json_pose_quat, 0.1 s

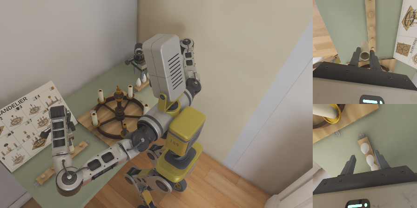R 466 -288 132, 0 -1 -100, 99 -17 0, 56. L 352 367 195, 1 1 -100, 94 -34 1, 27. Base. Camera -285 627 1147, 36 -57 -74, -79 -61 8
{"right": {"position": [0.466, -0.288, 0.132], "rotation": [0.002, 0.765, 0.644, -0.003], "gripper": 0.056}, "left": {"position": [0.352, 0.367, 0.195], "rotation": [0.001, -0.818, -0.575, -0.006], "gripper": 0.027}, "base": [0.000, 0.000, 0.000]}

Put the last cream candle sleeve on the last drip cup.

{"right": {"position": [0.466, -0.289, 0.129], "rotation": [0.003, 0.765, 0.644, 0.000]}, "left": {"position": [0.334, 0.314, 0.208], "rotation": [-0.001, -0.818, -0.575, -0.002], "gripper": 0.000}}
